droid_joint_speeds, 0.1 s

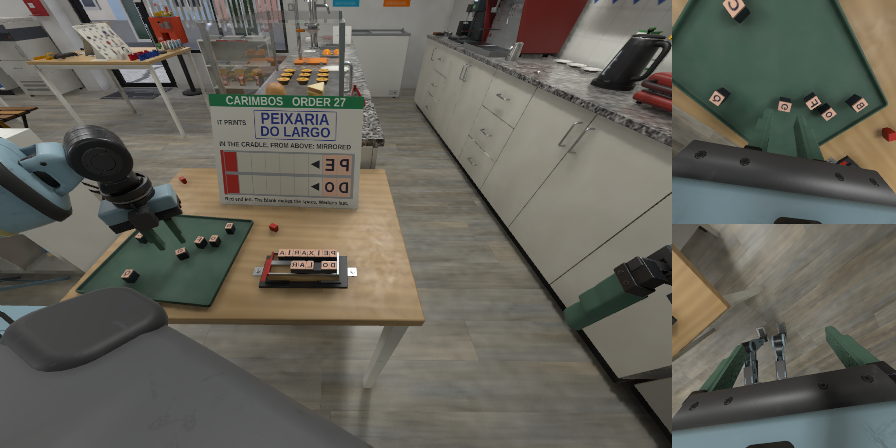R joints 137 52 -80 123 -69 103 -106, 400 -220 214, 0 0 -100, 0 -100 0, 110. L joints -33 81 68 120 88 -94 76, 355 499 70, 1 0 -100, 81 -59 0, 30. Torso joints 345. Base. Camera 209 33 448, 64 29 -71, 41 -91 0

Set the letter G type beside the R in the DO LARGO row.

[0.00, 0.00, 0.00, 0.00, 0.00, 0.00, 0.00, 0.00, -0.03, 0.01, -0.07, -0.02, -0.04, 0.08, -0.01, 0.73, 0.000, 0.000, 0.000, 0.00]
